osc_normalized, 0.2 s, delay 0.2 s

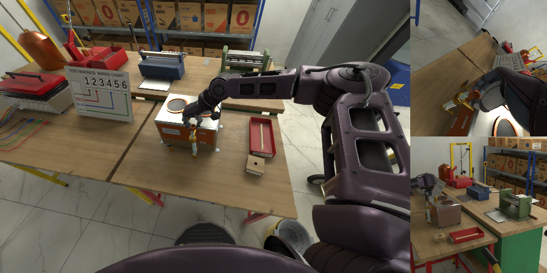R 489 37 254, 1 0 -100, 20 98 0, 15, tips 12 24 105, 20 52 106, 5 51 105, -9 35 48, -18 34 44. Base. Camera 127 -3 651, 61 -1 -79, -2 -100 0

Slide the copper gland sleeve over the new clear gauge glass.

[-0.001, 0.000, -0.010, 0.000, 0.000, 0.000, 0.99, 0.000, 0.000, 0.000, 0.000, 0.000, 0.000, 0.000, 0.000, 0.000, 0.001, 0.006, -0.006, 0.000, 0.000, 0.000, 0.000, 0.000, 0.000]
